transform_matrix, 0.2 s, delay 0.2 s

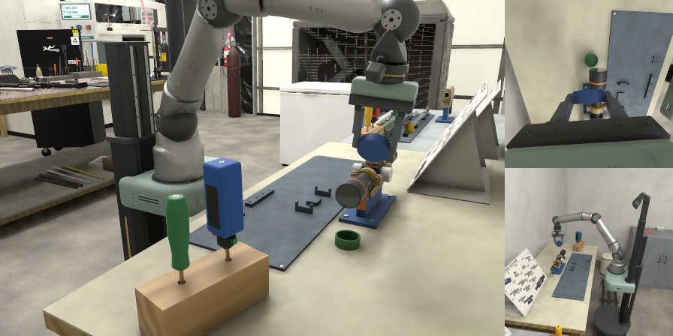R 610 -97 191, -10 4 -99, -99 -8 9, 58. Base. Camera 785 -859 378, -48 82 -30, 87 50 -2
matrix: 0.080 -0.992 -0.096 0.610 -0.996 -0.084 0.036 -0.097 -0.044 0.093 -0.995 0.191; gripper: 0.058
base: 0.000 0.000 0.000

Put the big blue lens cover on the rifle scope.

matrix: 0.006 -1.000 -0.013 0.578 -0.897 0.001 -0.443 -0.136 0.443 0.014 -0.897 0.187; gripper: 0.048
